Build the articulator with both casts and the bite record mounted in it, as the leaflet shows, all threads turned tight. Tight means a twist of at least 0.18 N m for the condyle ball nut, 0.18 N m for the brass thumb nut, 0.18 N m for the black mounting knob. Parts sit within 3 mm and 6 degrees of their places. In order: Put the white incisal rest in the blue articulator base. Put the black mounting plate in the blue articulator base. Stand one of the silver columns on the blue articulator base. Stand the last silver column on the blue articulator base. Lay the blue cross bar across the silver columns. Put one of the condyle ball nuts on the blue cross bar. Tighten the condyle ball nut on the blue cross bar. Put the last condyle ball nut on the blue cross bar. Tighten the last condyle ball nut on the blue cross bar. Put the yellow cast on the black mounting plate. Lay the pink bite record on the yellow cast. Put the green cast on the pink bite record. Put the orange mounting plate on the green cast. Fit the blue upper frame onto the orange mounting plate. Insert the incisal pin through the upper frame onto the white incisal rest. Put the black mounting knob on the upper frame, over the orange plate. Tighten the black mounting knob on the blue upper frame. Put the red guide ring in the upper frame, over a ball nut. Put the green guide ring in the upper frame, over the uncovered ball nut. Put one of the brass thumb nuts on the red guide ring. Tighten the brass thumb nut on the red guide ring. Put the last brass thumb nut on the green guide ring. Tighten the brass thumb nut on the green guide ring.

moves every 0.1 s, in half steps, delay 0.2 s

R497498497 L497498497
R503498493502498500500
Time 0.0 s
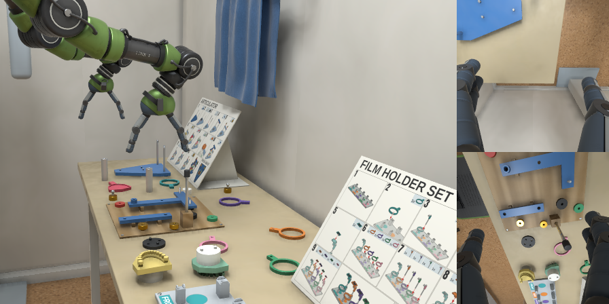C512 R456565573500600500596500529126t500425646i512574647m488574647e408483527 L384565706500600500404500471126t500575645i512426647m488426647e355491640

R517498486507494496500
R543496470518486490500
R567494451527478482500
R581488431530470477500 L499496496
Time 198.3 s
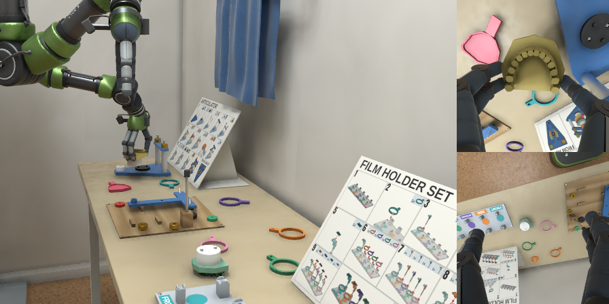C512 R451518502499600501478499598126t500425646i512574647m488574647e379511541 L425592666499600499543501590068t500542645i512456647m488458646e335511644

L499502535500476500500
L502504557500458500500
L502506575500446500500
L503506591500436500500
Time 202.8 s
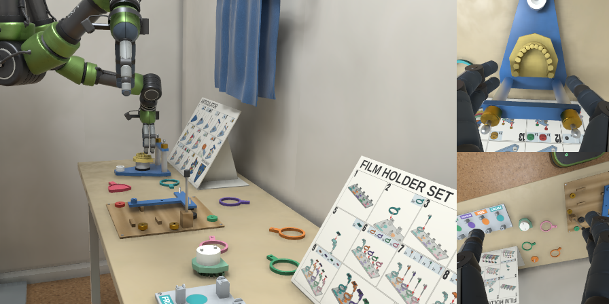C512 R450518503499600500478499598126t500425646i512574647m488574647e379511541 L427592698498600497469502595088t500553645i512448647m488449646e357509652

L473484440500544498500i500512500
L463484422499558496500t500488500i500512500m500512500
L456490409499568496500t500488500i500512500m500512500
L453496406500572498500t500488500i500512500m500512500
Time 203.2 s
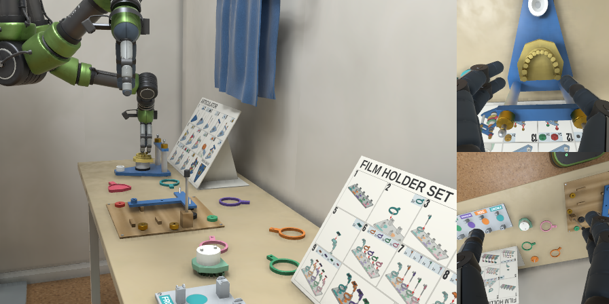C512 R451518503499600500478499598126t500425646i512574647m488574647e379511541 L425591693498600497482502598068t500543645i512457647m488458646e351510649

L454506408502576498500t500488500i500512500m500512500
L454514412500576498500t500497500i500502500m500502500
L453522414499576496500t500491498i500508499m500507499
L452526418499574496500t500499500i500502500m500501500
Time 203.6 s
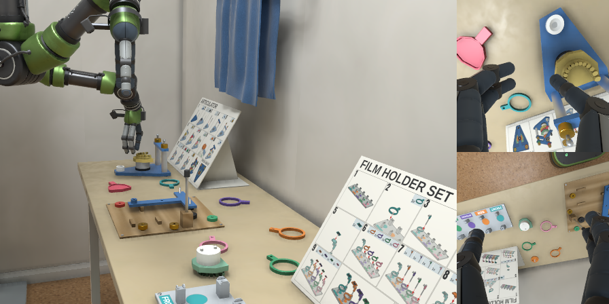C512 R450518502499600500478499598126t500425646i512574647m488574647e379511541 L417590676498600499526502597041t500529645i512470647m488472647e332511643

L453528424500572498500t500491498i500508499m500507499
L459528433498566498500t500500501i500502500m500501500
L469532451498550498500t500494499i500505499m500505499
L479534470498530498500t500503501i500499500m500499500
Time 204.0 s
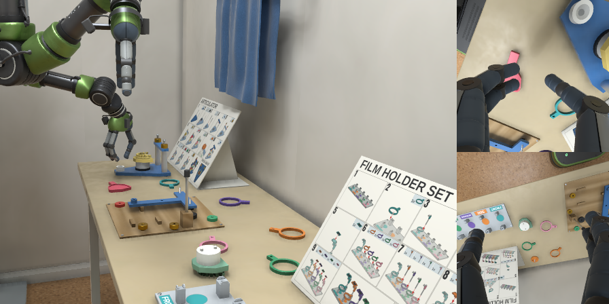C512 R451518503499600500478499598126t500425646i512574647m488574647e379511541 L409594661499600500567501575031t500524645i512475646m488476646e317509643

L489526486498514498500m500499501
hold
L498504498
L500500500500500500500
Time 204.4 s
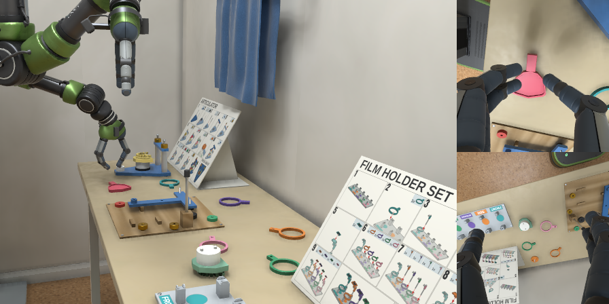C512 R450518503499600500478499598126t500425646i512574647m488574647e379511541 L405599655499600500582501557028t500523645i512477646m488478646e313508644

hold
L498502500
L498518498
L500536498
L500554498
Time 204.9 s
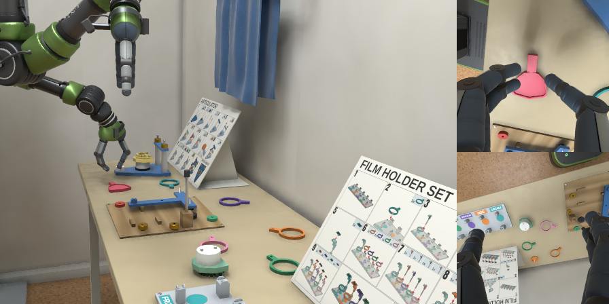C512 R450518503499600500478499598126t500425646i512574647m488574647e379511541 L405600655499600499583501556030t500524645i512477646m488477647e313508644

L500560500
L498554498
L498538500
L498522498
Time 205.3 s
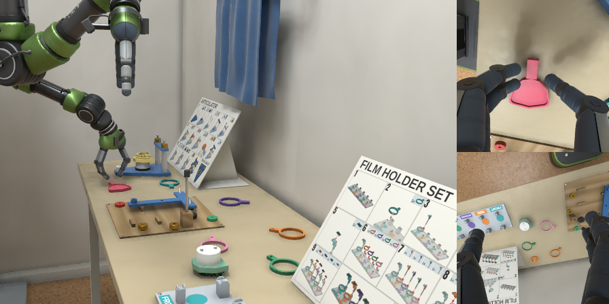C512 R450518503499600500478499598126t500425646i512574647m488574647e379511541 L405609654499600499583501556031t500524645i512477646m488477647e317509644

L498508500
hold
hold
Lt500496501i500504501m500505500
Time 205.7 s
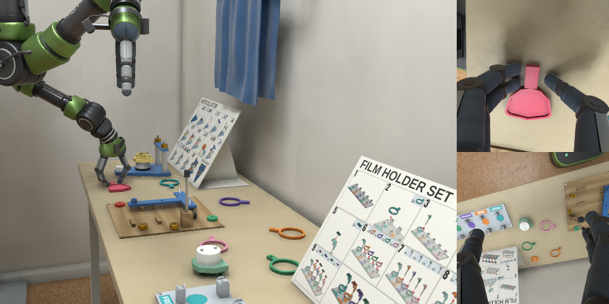C512 R451518503499600500478499598126t500425646i512574647m488574647e379511541 L405614654499600499583501556030t500524645i512477646m488477647e320509645

hold
Lt500495500i500505500m500506500
Lt500494500i500506500m500506500
Lt500494500i500506500m500506500
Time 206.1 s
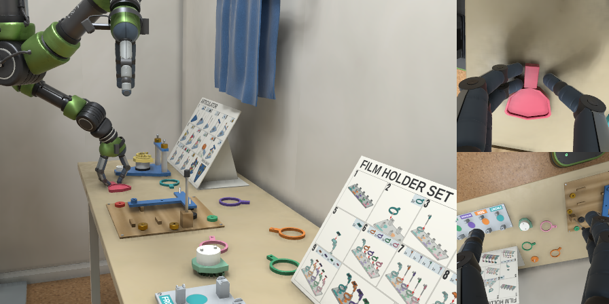C512 R450518503499600500478499598126t500425646i512574647m488574647e379511541 L405613654499600499583501556024t500522646i512480647m488480647e320509644

Lt500494500i500506500m500506500
Lt500499500i500506500m500501500
Lt500496499i500503499m500503499
Lt500491496i500505497m500507497
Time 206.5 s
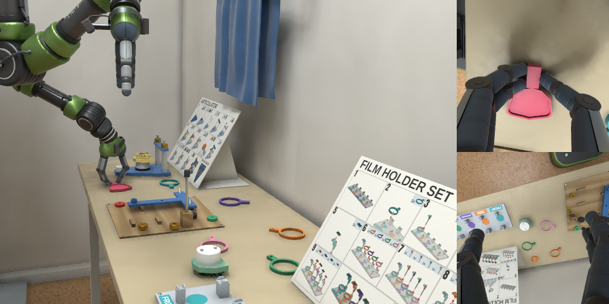C512 R450518503499600500478499598126t500425646i512574647m488574647e379511541 L405613654500600499583501556015t500517646i512485647m488485647e320509644

Lt500486494i500508496m500510496
L498496500t500486494i500510496m500511496
L498482500500498500500
L501466506502490500500m500511496
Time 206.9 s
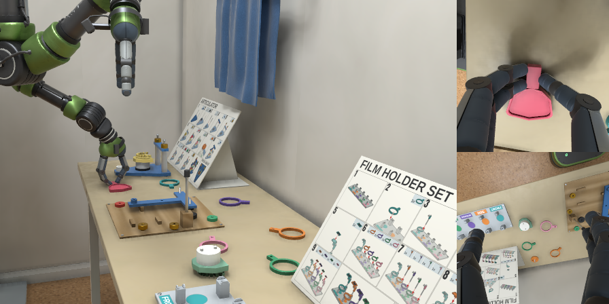C512 R450518503499600500478499598126t500425646i512574647m488574647e379511541 L405614654499600499583501556013t500516645i512486647m488486647e320509644

L504454518502476500500
L509446531500458500500
L511440543500442500500
L513436550500432500500
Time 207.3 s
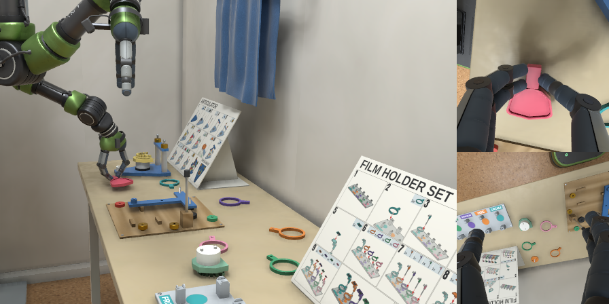C512 R450518503499600500478499598126t500425646i512574647m488574647e379511541 L406608656499600500577501564013t500516645i512486647m488486647e318509645

L514434556500426500500
L515438560500426500500
L514446565502426500500
L514462573502426500500
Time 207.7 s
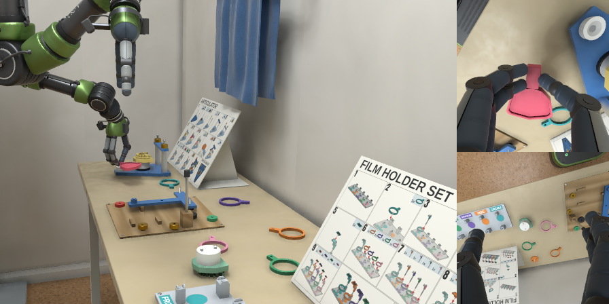C512 R450518503499600500478499598126t500425646i512574647m488574647e379511541 L408596665500600499545501590013t500516645i512486647m488486647e319509643

L514478583500426500500
L513492589500428502500
L511498588500430502500
L506502576500442502500
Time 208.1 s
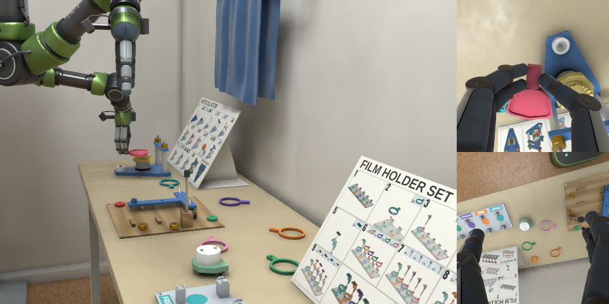C512 R450518503499600501478499598126t500425646i512574647m488574647e379511541 L411590678501600499500501600013t500516645i512486647m488486647e328511643

L504506558502456500500
L500510537502474500500
L499514516
L497512505500496500500
